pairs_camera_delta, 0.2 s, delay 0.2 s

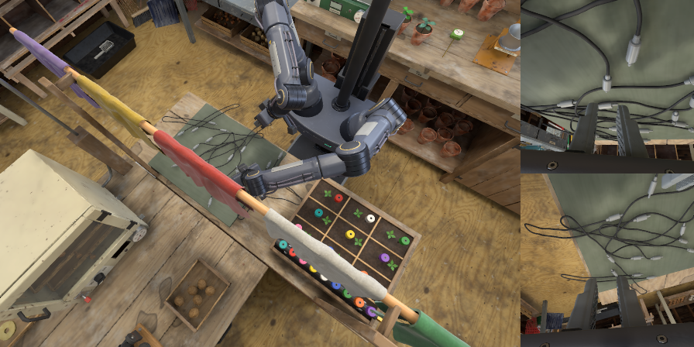R -2 -195 912, -41 12 90, -67 63 -39, 20. L -81 -12 1021, -31 -20 93, -84 51 -17, 19. Base. Camera 1018, -5 -38 -92

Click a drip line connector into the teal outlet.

R: position x=+0 y=+0 z=+1 rotation rx=+0.1 ry=+0.3 rz=-0.2 | L: position x=+0 y=+2 z=+5 rotation rx=+0.4 ry=+0.1 rz=-0.7
